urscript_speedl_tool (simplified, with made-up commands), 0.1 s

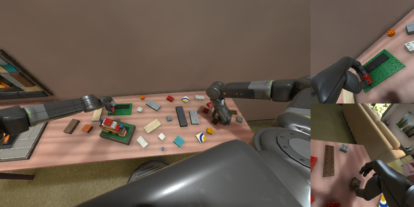R 391 614 325, -1 100 0, 72 0 -69, 42, tips 15 18 124, 24 76 125, 6 76 125, -10 41 66, -22 39 59. L -294 621 409, 1 100 -2, 0 -2 -100, 14, tips 16 -31 124, 24 -59 124, 7 -60 125, -10 -43 56, -22 -42 51. Base. Head -20 54. Camera 663, 0 81 59, 100 0 0

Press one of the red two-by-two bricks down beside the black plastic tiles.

right: speedl(in_tool([0.000, 0.000, 0.000, 0.00, 0.00, 0.00]), a=5)
right: rq_move(142)
right: set_thumb([0.000, 0.000, 0.000])
right: set_index([0.000, 0.000, 0.000])
right: set_middle([0.000, 0.000, 0.000])
right: set_ring([0.000, 0.000, 0.000])
right: set_little([0.000, 0.000, 0.000])
left: speedl(in_tool([0.000, 0.000, 0.000, 0.00, 0.00, 0.00]), a=5)
left: rq_move(255)
left: set_thumb([0.000, 0.000, 0.000])
left: set_index([0.000, 0.000, 0.000])
left: set_middle([0.000, 0.000, 0.000])
left: set_ring([0.000, 0.000, 0.000])
left: set_little([0.000, 0.000, 0.000])
set_base([0.000, 0.000, 0.00])
set_head([0.00, 0.00])
